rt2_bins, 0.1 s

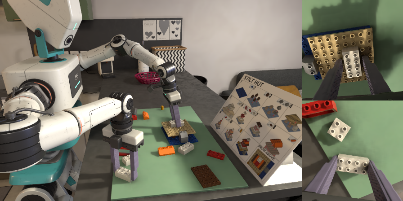R 329 -289 926, -1 0 -100, 81 -59 0, 62. L 575 -16 959, 21 2 -98, -8 100 0, 43. Base. Camera 353 -867 1415, 11 92 -37, 99 -13 -2

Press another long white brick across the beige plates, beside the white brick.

0 128 128 128 128 128 128 150 127 128 136 128 128 124 169 128 128 128
